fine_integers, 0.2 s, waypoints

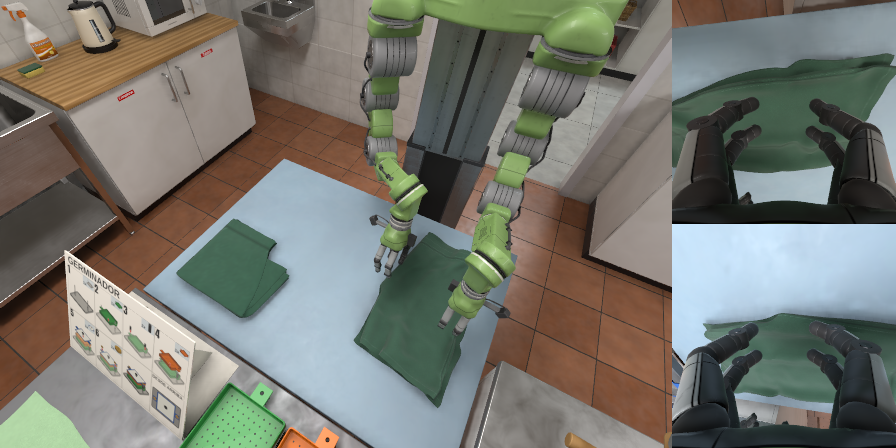R 407 -21 922, 23 3 -97, -95 20 -22, 56, tips 18 -36 147, 18 36 146, -18 36 146, -18 -36 146. L 490 190 931, 0 0 -100, 98 -20 0, 55, tips 18 36 146, 18 -36 146, -18 -36 147, -18 36 146. Base. Camera 966 69 1764, -57 -28 -77, -44 90 1
40674,-2137,92157,-18614,22739,-1888,5557,1804,-3575,14670,1842,3581,14622,-1842,3591,14616,-1842,-3574,14640,49010,19037,93063,-24370,-19820,-57,5522,1840,3563,14629,1842,-3560,14622,-1842,-3560,14650,-1842,3559,14645,0,0,0

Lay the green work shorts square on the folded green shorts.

42512,-228,90234,-19255,23445,-985,5586,1803,-3592,14672,1842,3609,14624,-1842,3622,14620,-1842,-3630,14638,48506,18980,90726,-24299,-19907,-67,5562,1840,3584,14633,1842,-3588,14625,-1842,-3591,14655,-1842,3590,14649,-7,9,-3
